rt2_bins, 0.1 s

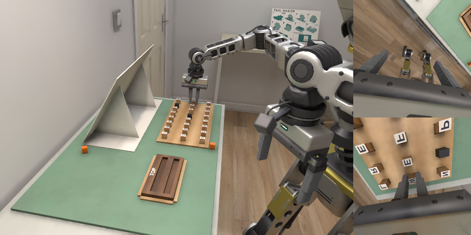R 259 -571 39, 0 0 -100, 87 -50 0, 17. L 381 135 237, 0 0 -100, 0 -100 0, 110. Base. Camera 703 431 570, -30 -82 -49, -95 32 3

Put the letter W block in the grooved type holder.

0 128 128 132 128 128 128 255 128 128 128 128 128 128 0 128 128 128
